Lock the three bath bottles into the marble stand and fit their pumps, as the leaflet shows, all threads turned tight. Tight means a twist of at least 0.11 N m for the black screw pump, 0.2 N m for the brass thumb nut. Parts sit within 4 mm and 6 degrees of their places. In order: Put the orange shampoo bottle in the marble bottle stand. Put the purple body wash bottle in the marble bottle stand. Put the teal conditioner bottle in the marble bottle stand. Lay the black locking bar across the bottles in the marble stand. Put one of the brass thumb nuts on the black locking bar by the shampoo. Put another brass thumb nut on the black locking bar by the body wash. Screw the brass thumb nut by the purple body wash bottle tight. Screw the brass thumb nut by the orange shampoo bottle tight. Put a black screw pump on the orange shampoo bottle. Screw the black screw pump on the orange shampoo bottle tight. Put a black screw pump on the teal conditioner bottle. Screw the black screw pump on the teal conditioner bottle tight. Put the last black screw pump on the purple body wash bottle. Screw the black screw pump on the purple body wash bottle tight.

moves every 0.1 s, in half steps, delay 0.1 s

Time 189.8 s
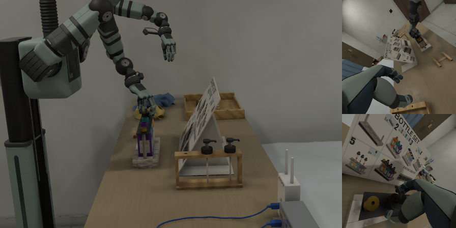C515 R471610679500600500573500432047t513510604i520569606m505569605r492534555e436510662 L495574779500600500460500592041t513488604i519434606m505434606r492466556e417508804

R497452500500492500500
R498460499500480500500
R498472499501460498500
R498486499501428498500
R498494499500404500500e496492395
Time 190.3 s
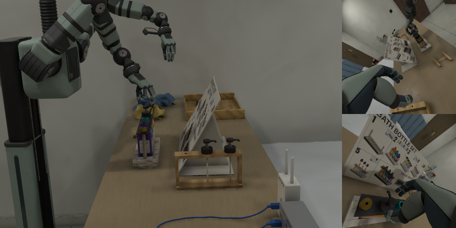C515 R471600680500600500586499449047t513510604i520569606m505569605r492534555e431503653 L495574780500600499460500592041t513488604i519434606m505434606r492466556e417508804

R498498496500396500500
R499500494500398500500e482508371
R498500496501400498500e465500398
R498496499501402498500e464498424
R497496500501398498500
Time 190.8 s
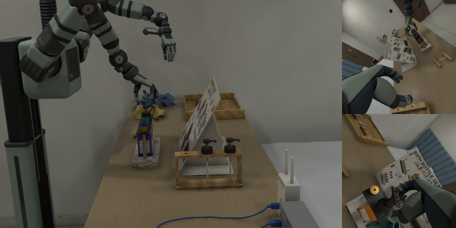C515 R471601679500600500593500537047t513510604i520569606m505569605r492534555e426503625 L495574779500600500460500592041t513488604i519434606m505434606r492466556e417508804

R498498499501392498500
R498502496500392500500
R498500496500392500500
R497500497500392500500
R496500499500392500500
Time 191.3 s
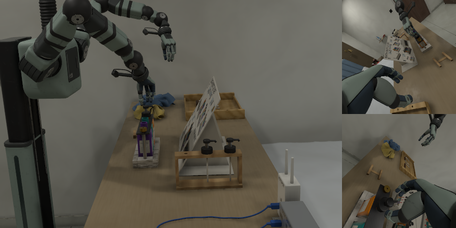C515 R471600680500600500522500597047t513510604i520569606m505569605r492534555e428511615 L495574779500600500460500592041t513488604i519434606m505434606r492466556e417508804

R494500501500390500500
R496500499500390500500
R496500499500392500500
R494500498500396500500
R494508498500422500500
